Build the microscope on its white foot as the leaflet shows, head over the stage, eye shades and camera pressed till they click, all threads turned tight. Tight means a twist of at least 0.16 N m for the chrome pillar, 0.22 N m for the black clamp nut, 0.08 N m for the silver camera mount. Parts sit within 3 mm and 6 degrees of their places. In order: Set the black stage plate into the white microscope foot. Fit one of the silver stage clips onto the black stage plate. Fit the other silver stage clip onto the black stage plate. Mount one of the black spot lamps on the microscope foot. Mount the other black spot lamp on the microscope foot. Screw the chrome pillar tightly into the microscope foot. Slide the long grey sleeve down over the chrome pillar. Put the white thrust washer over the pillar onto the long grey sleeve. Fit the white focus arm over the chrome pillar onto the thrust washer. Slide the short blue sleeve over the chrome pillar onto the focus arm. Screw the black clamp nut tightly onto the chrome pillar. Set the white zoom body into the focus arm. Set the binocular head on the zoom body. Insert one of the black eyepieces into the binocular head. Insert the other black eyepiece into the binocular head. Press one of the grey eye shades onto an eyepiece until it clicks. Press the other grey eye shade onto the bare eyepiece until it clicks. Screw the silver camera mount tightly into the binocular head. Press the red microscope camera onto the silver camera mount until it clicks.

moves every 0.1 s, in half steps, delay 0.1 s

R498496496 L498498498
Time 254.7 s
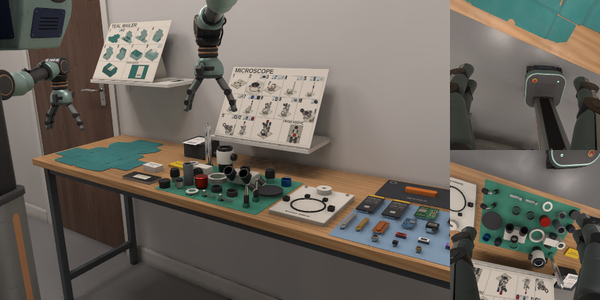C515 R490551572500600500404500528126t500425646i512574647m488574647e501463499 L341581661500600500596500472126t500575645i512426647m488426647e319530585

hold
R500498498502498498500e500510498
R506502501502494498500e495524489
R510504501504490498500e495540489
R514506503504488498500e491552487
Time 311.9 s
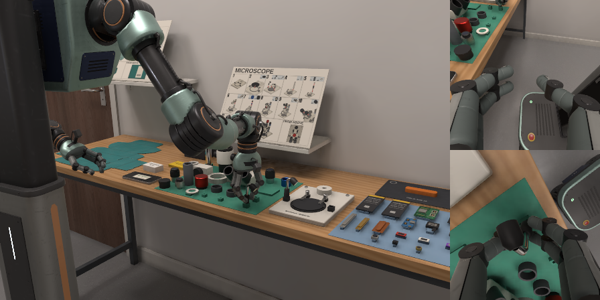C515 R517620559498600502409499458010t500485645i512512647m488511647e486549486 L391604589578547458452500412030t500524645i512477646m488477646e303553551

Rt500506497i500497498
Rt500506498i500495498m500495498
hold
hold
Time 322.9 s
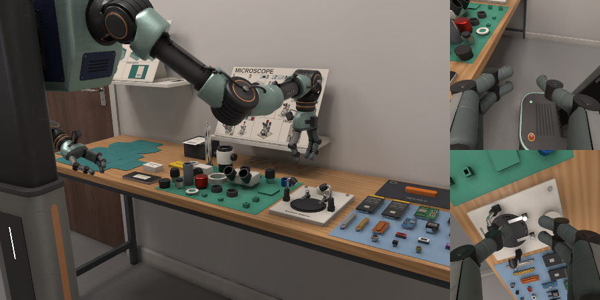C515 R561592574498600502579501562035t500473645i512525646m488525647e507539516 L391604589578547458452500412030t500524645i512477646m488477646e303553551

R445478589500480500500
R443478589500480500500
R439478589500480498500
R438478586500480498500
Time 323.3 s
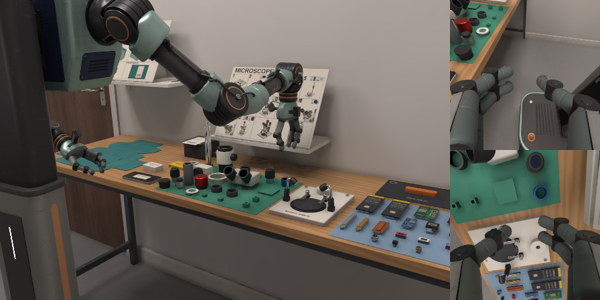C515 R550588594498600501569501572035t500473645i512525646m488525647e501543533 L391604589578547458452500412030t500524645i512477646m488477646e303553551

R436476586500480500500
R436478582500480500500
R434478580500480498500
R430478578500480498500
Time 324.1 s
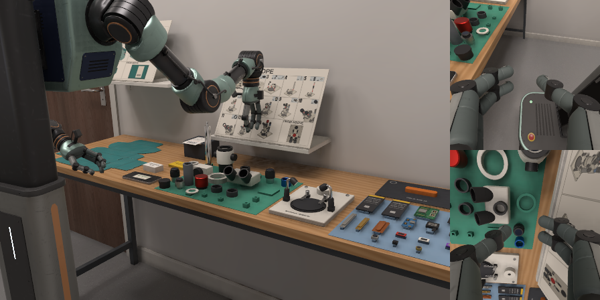C515 R522579629499600500544500590035t500473645i512525646m488525647e482541564 L391604589578547458452500412030t500524645i512477646m488477646e303553551

R417476566500480498500
R416478564500478500500
R416478562500478500500
R416478560500478500500
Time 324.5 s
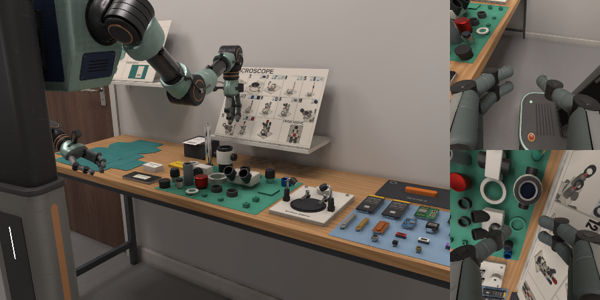C515 R505575644500600500530500595035t500473645i512525646m488525647e471536575 L391604589578547458452500412030t500524645i512477646m488477646e303553551

R418478559502480498500
R422482555502480498500
R440496540500484500500
R461508526500490500500
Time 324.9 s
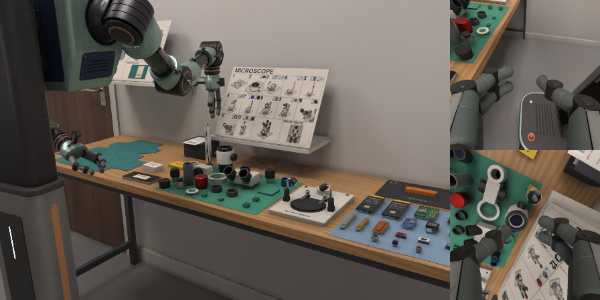C515 R488571657501600500515500599035t500473645i512525646m488525647e461529584 L391604589578547458452500412030t500524645i512477646m488477646e303553551

R483508512
hold
hold
hold
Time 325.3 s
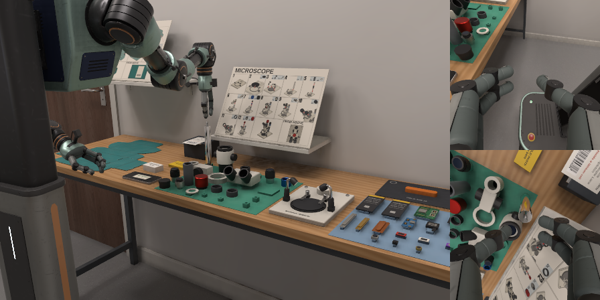C515 R483572661501600500511500599035t500473645i512525646m488525647e458526586 L391604589578547458452500412030t500524645i512477646m488477646e303553551

hold
hold
R502498496
R505500494
hold
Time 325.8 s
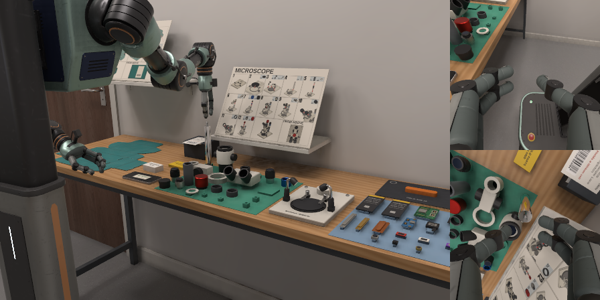C515 R483572661501600500511500599035t500473645i512525646m488525647e459527586 L391604589578547458452500412030t500524645i512477646m488477646e303553551

hold
hold
R496516498
R494538497502498502500
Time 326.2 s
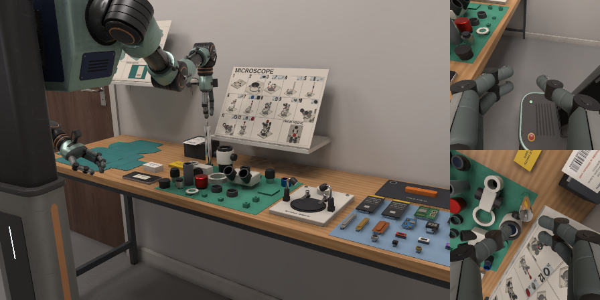C515 R483572660501600500511500599035t500473645i512525646m488525647e459527586 L391604589578547458452500412030t500524645i512477646m488477646e303553551

R494552497
R498554498
R498550498
R500540498
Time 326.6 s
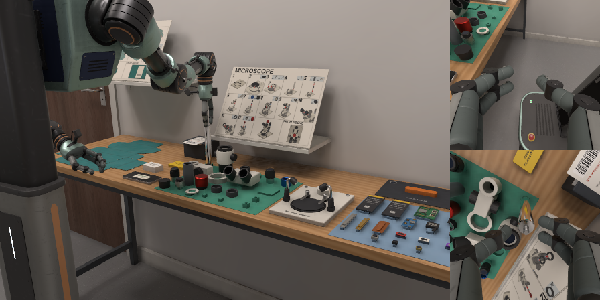C515 R482582661500600500510500600035t500473645i512525646m488525647e459529584 L391604589578547458452500412030t500524645i512477646m488477646e303553551

R500522498
R500506498
hold
hold
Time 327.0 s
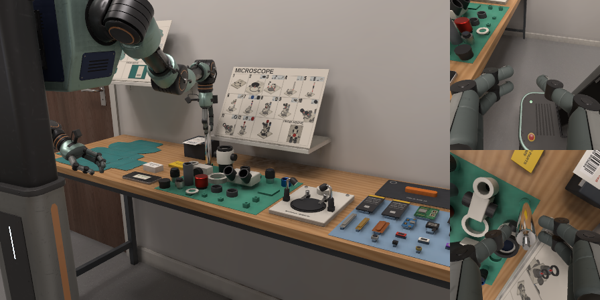C515 R482588661500600501510499600035t500473645i512525646m488525647e459529584 L391604589578547458452500412030t500524645i512477646m488477646e303553551

Rt500505500i500495500m500495500
hold
Rt500505500m500495500
Rt500505500i500495500m500495500
Rt500505500i500495500m500495500
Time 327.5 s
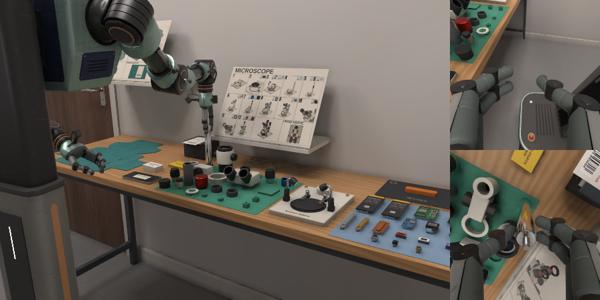C515 R482588661500600501510499600025t500478645i512521646m488520647e459529584 L391604589578547458452500412030t500524645i512477646m488477646e303553551

Rt500505500i500495500m500495500
Rt500500499i500495500m500495500
Rt500499500i500495500m500500499
Rt500508497i500495498m500495498
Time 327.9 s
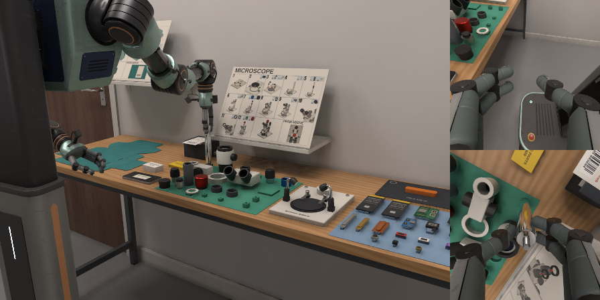C515 R482588661500600501510499600019t500480646i512516647m488517647e459529584 L391604589578547458452500412030t500524645i512477646m488477646e303553551

Rt500523490i500487494m500485494
R500498496t500529486i500482492m500480492
Rt500526487i500481492
Rm500480492
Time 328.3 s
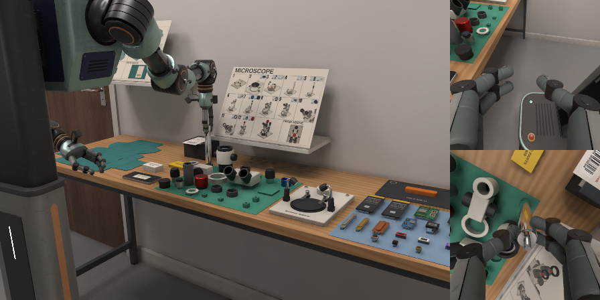C515 R482588661500600501510499600015t500484645i512515646m488516646e459529584 L391604589578547458452500412030t500524645i512477646m488477646e303553551

Rt500524488
Ri500481492
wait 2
R500484498
R500470498
R506456499500500502500t500526487i500480491m500479491
R516444498498500504500t500529484i500477489m500476489
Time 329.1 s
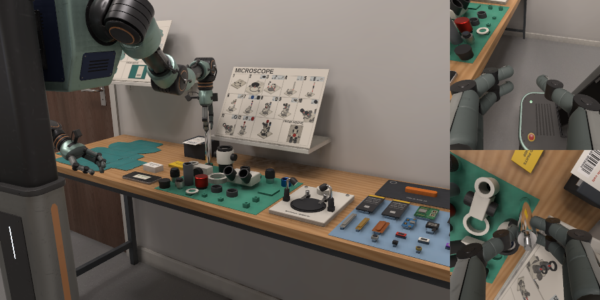C515 R482585661500600501510500600014t500484645i512515646m488516646e459529584 L391604589578547458452500412030t500524645i512477646m488477646e303553551

R530424497495500508500t500532481i500475487m500473487
R538412498493500509500t500533480i500473486m500472486
R547406494493500511500
R552412485491498511500
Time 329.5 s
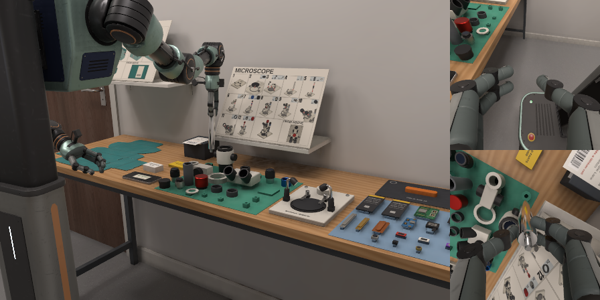C515 R489570661494600497510504599014t500485644i512515646m488516646e465522587 L391604589578547458452500412030t500524645i512477646m488477646e303553551

R565434468491492509500
R579460451491488507500
R586484440489486505500
R587496434489486505500
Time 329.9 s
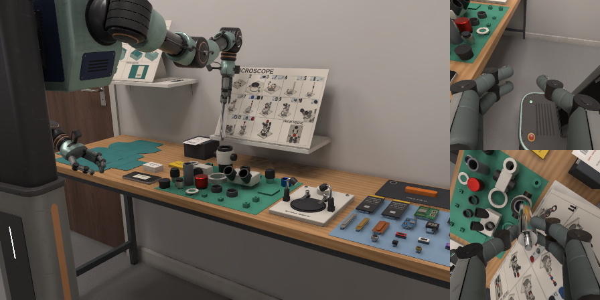C515 R503558654488599490503511599014t500485644i512515646m488516646e476510588 L391604589578547458452500412030t500524645i512477646m488477646e303553551

R585504432490484503500
R583504432490484501500
R583506432492484499500
R581506433492482499500
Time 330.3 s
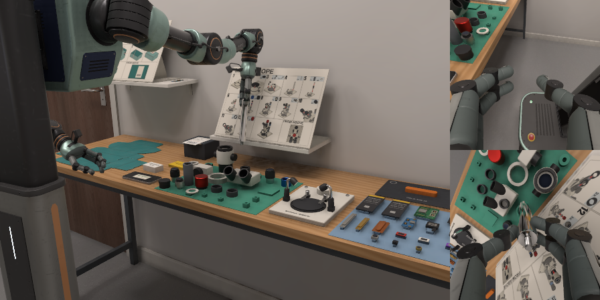C515 R522560640488597481492518598014t500485644i512515646m488516646e486508584 L391604589578547458452500412030t500524645i512477646m488477646e303553551

R581508431494482497500
R581508433496480496500
R581514431498480496500
R579516433501478494500
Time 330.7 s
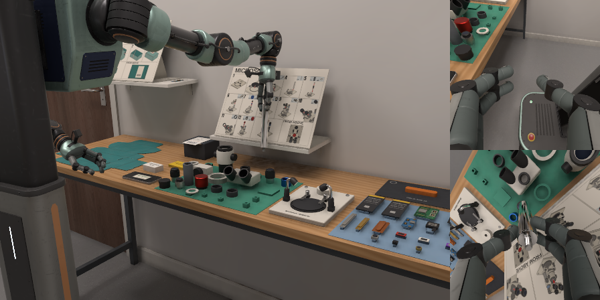C515 R539563626492597476478521595014t500485644i512515646m488516646e494509578 L391604589578547458452500412030t500524645i512477646m488477646e303553551

R579516429503478492500
R573516427505478492500
R570514420507478495500
R564512416509478495500
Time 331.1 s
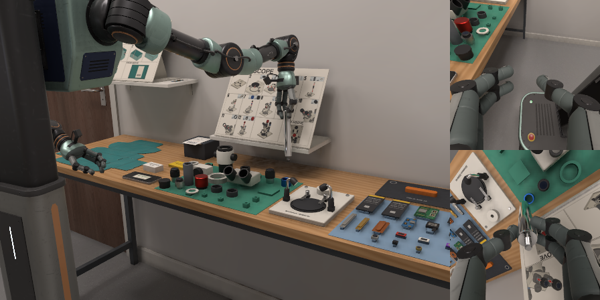C515 R556567612500598478464520591014t500485644i512515646m488516646e501516568 L391604589578547458452500412030t500524645i512477646m488477646e303553551

R561510409510480497500
R555508407510480499500
R549504404510482501500
R545502404512484503500
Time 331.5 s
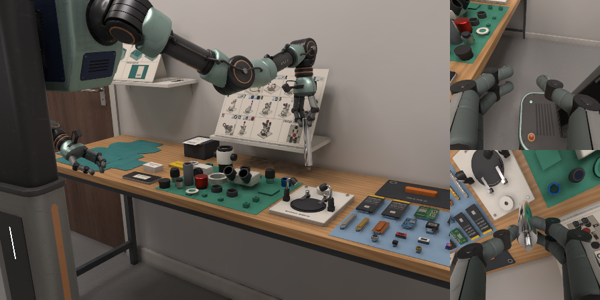C515 R569570593504599486451514586014t500485644i512515646m488516646e507526551 L391604589578547458452500412030t500524645i512477646m488477646e303553551

R543502402512484505500
R541502409510484505500
R531502431508486503500
R520504454508490503500
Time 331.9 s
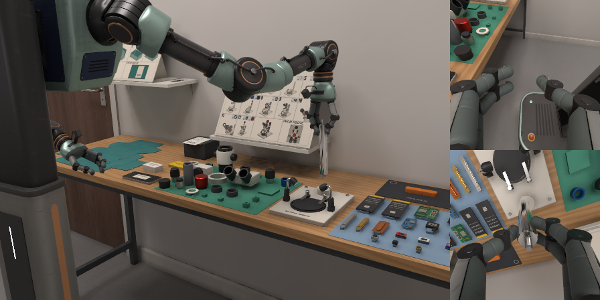C515 R579572574502600494441506581014t500485644i512515646m488516646e514527532 L392604589578547458452500412030t500524645i512477646m488477646e303553551

R510508479508492503500
R502512500506494503500
R496512520506498503500
R491512529506500503500
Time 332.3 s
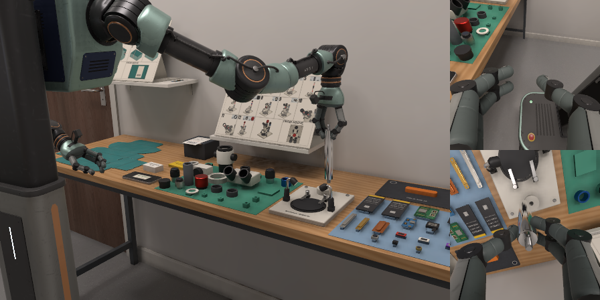C515 R581575571500600500437500577014t500485644i512515646m488516646e516526527 L391604589578547458452500412030t500524645i512477646m488477646e303553551

R492506521
hold
Rt500532481
hold
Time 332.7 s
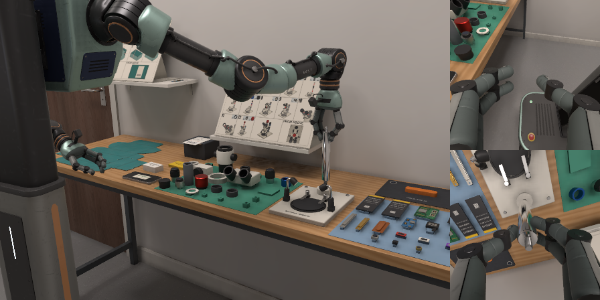C515 R581577575499600502437498578014t500485644i512515646m488516646e515526530 L391604589578547458452500412030t500524645i512477646m488477646e303553551

hold
hold
R494492501
R492492501
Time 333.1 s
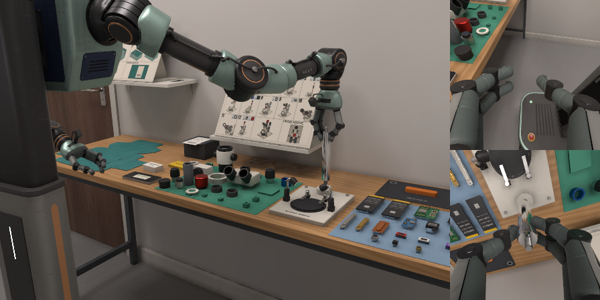C515 R581577575499600502437498578014t500485644i512515646m488516646e515526530 L392604589578547458452500412030t500524645i512477646m488477646e303553551

hold
hold
hold
R498504496502500500500
R498514496504500500500
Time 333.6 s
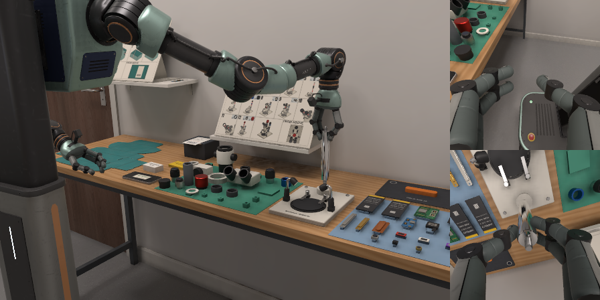C515 R580577575499600502437498578014t500485644i512515646m488516646e515526530 L391604589578547458452500412030t500524645i512477646m488477646e303553551

R496516496
R496512498
R496510500
R496510500
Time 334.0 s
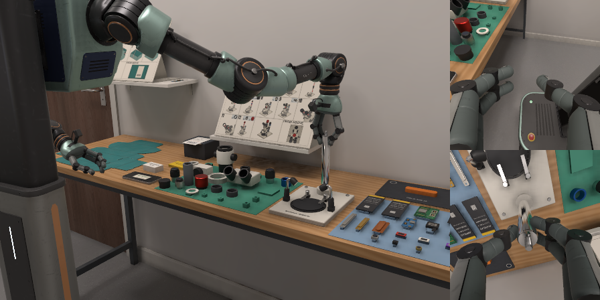C515 R580581574498600503437496578014t500485644i512515646m488516646e514527529 L392604589578547458452500412030t500524645i512477646m488477646e303553551

hold
R496498498
hold
hold
R496496498500516500500
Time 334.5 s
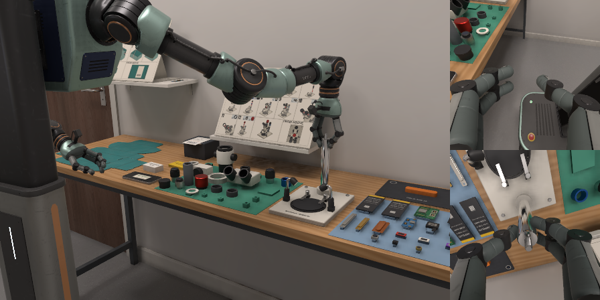C515 R580583574499600504437496578014t500485644i512515646m488516646e514528529 L391604589578547458452500412030t500524645i512477646m488477646e303553551

R496496498500536500500
R496496498500558500500
R494496497500574500500
R494496499500586500500
